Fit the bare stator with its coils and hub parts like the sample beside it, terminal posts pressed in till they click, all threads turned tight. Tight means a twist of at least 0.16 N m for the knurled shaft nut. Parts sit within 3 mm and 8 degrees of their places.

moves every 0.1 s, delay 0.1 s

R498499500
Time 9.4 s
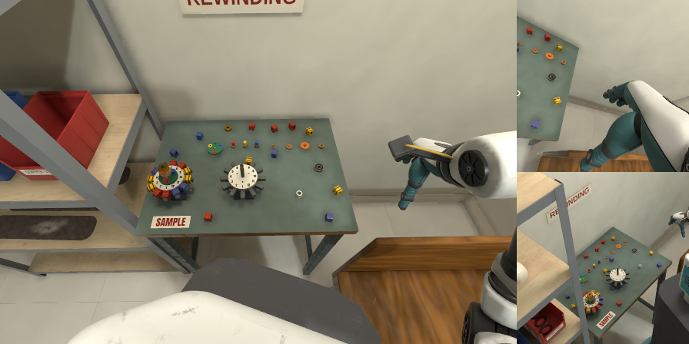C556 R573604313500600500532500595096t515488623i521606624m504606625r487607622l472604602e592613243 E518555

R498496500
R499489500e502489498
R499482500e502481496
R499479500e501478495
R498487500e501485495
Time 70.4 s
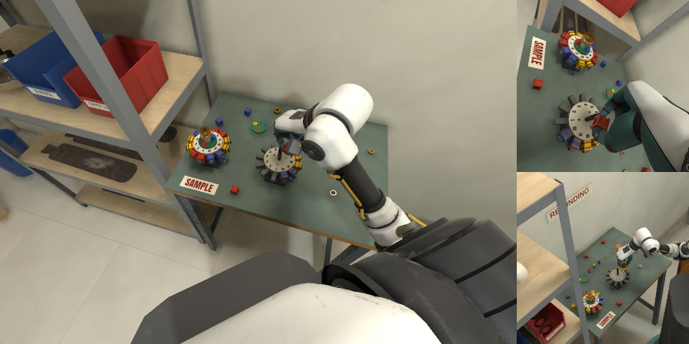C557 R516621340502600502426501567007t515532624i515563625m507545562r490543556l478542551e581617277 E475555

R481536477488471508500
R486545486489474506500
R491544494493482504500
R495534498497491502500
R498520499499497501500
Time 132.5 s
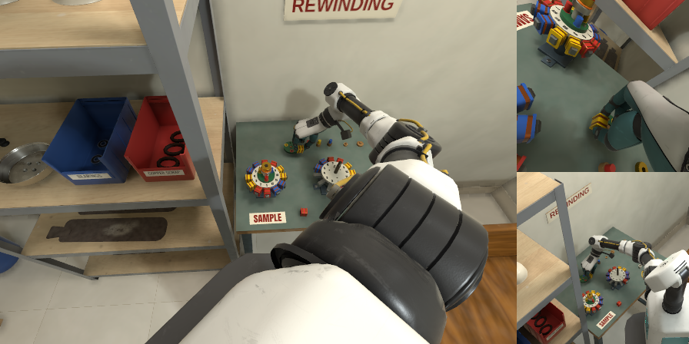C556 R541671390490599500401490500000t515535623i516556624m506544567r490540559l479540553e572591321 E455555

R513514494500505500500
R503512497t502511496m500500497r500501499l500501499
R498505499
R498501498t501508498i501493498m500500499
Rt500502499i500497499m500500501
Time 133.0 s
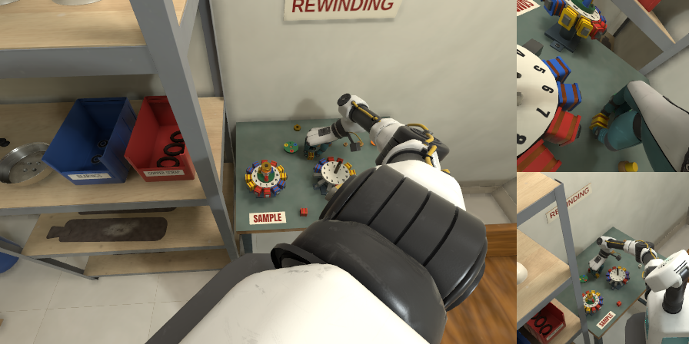C556 R549678388490599501401489510000t515536623i516557624m507544563r490541557l478542551e572592319 E455555

Rt500499500i500501500m500500502r500499500l500499501
Rt500497500i500503500
Rt500495500i500505500
Rt500488500i499513500m500501503r500500504l501499503
Rt500490501i499512501m500500504r500499504l500499503
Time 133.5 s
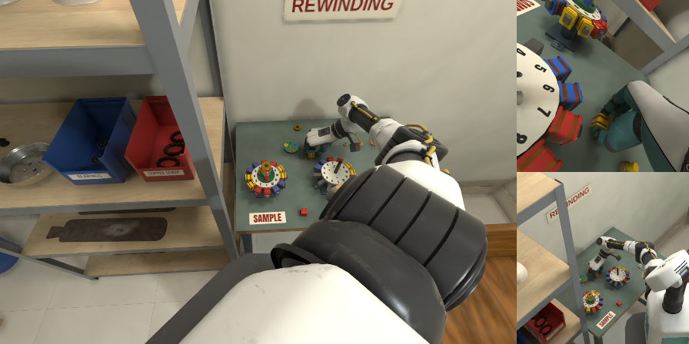C556 R549678388490599501401490510005t515532623i516560624m507544565r491540557l478541552e572592320 E455555

Ri499508501m500500504r500500507l500499503
Rm500500504
Rm500500502l501500502
R499496499m500500502r500500502
R499487499m500500502
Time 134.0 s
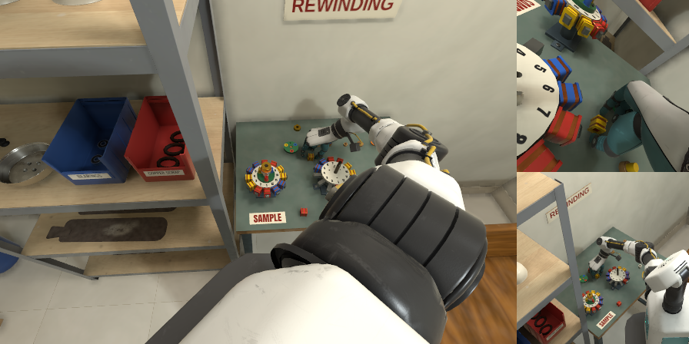C556 R549678388490599501401490510021t515522624i515571626m507544571r491540564l479539556e572592320 E455555

R499480498l500500502
R499483498m500500502
Rl500500502
Rm500500502
hold
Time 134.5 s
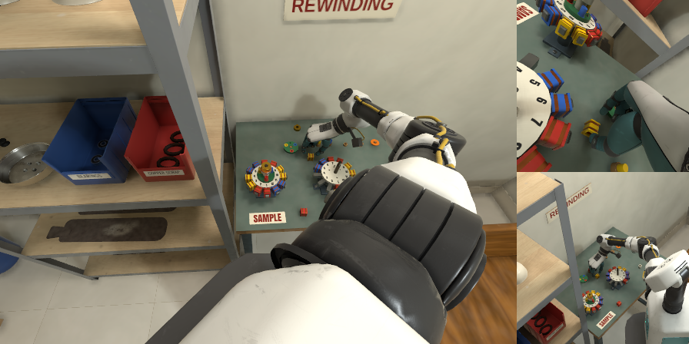C556 R549672388490599501401490510021t515522624i515571626m507544573r491540565l479539559e577587319 E455555

R499497500500501500500t500501500i500499500
R499491506502507499500t500506499i500494499m500499499
R499486513503515498500t500501500i500499500m499499500
R499485517504522497500
R498487518505527496500
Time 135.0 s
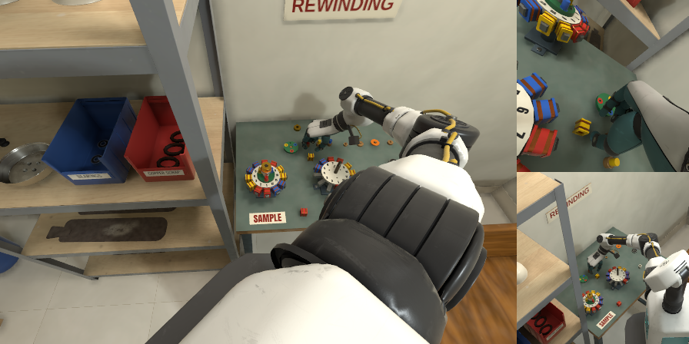C556 R549669393493600506405492529017t515524624i515569625m506543574r491540566l479540559e581580319 E455555

R498491514505526496500t500499500
R497494510505523497500
R498496506504517497500
R498496503502513498500
R499497502501510498500
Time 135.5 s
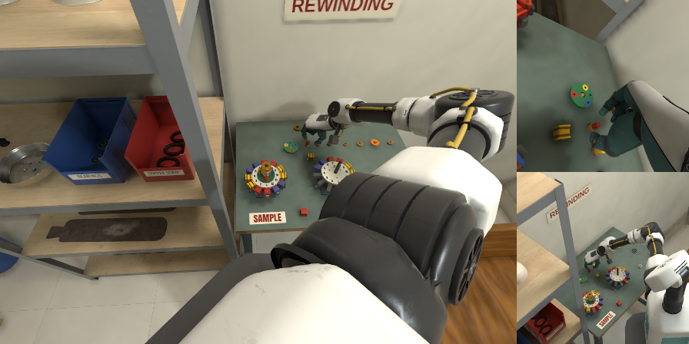C556 R549666399502599513419494559018t515524624i515570626m506543574r491540565l479540559e585570319 E455555

R498497501501509499500
R498497500502508499500
R497497499502509498500
R497497498501510498500
R497496499502511498500
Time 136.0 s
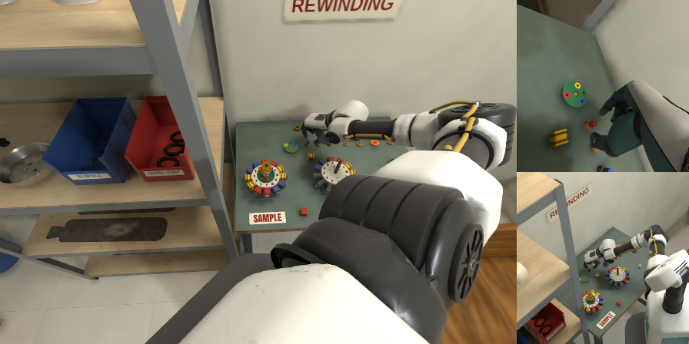C556 R549666400507599514430495571018t515523624i515570626m506543574r491540565l479540559e587573315 E455555

R498497498502514497500
R498497497502518496500
R498498495502523494500
R497498492502529493500
R497500486501533493500
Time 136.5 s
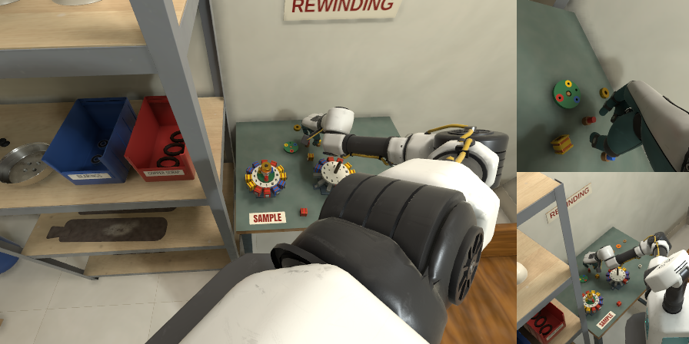C556 R548666398521597512462497592018t515523624i515570626m506543574r491540565l479540559e587585308 E455555

R497502481500534492500
R497505478499530492500
R497507478498524494500
R498506484499515496500
R499503492499507498500
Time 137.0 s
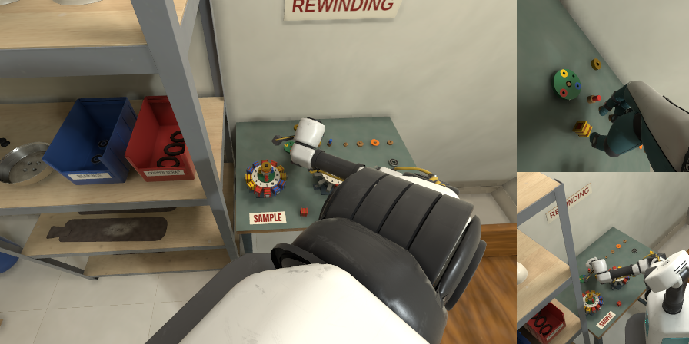C556 R548669388533594498509500600018t515523624i515570626m506543574r491540565l479540559e577606300 E455555

hold
hold
hold
R499500500
R500507500500498500500
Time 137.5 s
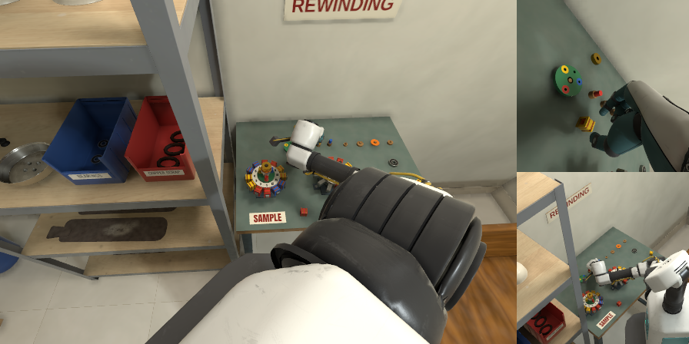C556 R548669388534594496510500599018t515523624i515570626m506543574r491540565l479540559e575607300 E455555

R501515501500496500500i500499500
R501517501t500505499i500494499
R500515500t500504500i500495500
R500510500t500504500i500495500
R499506499t500502500i500496500
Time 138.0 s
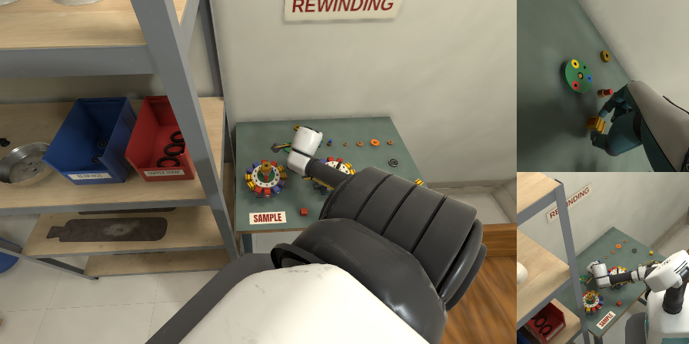C556 R549677388534594497507501600012t515527624i515565625m506543574r491540565l479540559e572611298 E455555

R499501500501499499500t500503500i500495500
Rt500503500i500495500
R499499499500500500500t500499500i500497500
R499498499t501505499i501494498
R499496499t501512497i502489496m500500497r499500498l500500498
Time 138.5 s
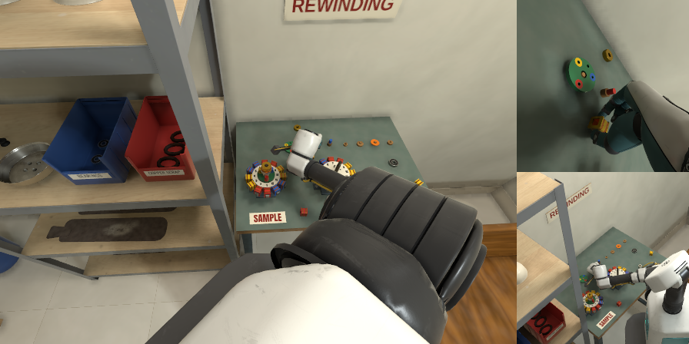C556 R549678388534594498506500600009t515528624i516561626m506543574r491540565l479540559e571613297 E455555

R497490498t502518495i503485494r500500497
R486474493500499500500m501500497l501500497
R474459485500498500500t501517495i502485495m501500497r500500497
R467459472500496500500m500500497r500500497l501501498
R467468459500495500500m500500497l500500498
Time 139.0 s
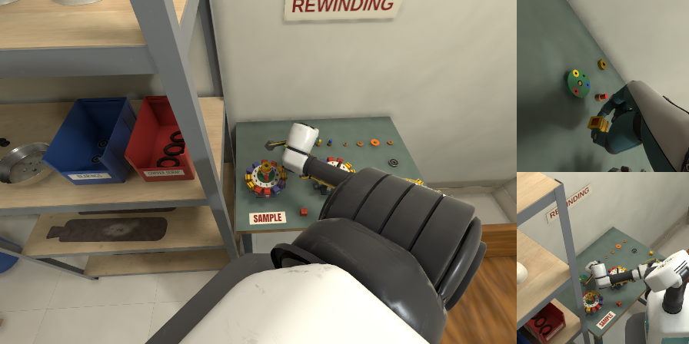C556 R540665382534594499503499600007t515530624i516560625m507543569r490540561l479540556e576608297 E455555

R480482447499495500500t502516495i502484494m500500497r500500497l500500498
R495494443499495500500
R506503451499496500500m500500497r500501497l500501498
R510508465500497500500
R507506482
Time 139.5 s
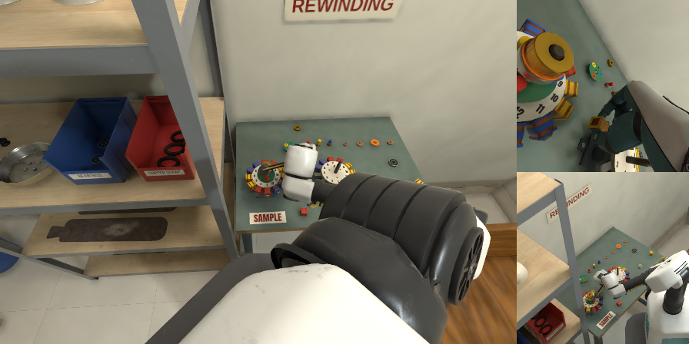C556 R537662358534594502495499600007t515530624i516560625m507543565r491541558l479541553e587603286 E455555

R502503494m500501498r499501499l500501498
hold
hold
Rm500501499r500501499
hold
R501499500500501499500
